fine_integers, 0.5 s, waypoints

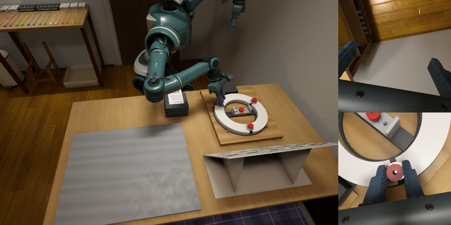R 408 -338 92, 45 -13 -88, -28 -96 1, 24. L 389 150 266, 0 0 -100, 0 100 0, 110. Base. Camera 321 -1083 792, -16 63 -76, 96 27 1
40769,-33767,9209,29491,-4126,7407,2434,38869,15040,26551,-23,31410,-4,11000,0,0,0

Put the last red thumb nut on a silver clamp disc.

40777,-33788,7839,29492,-4124,7391,6,38867,15045,26553,-23,31410,-4,11000,-6,-2,0
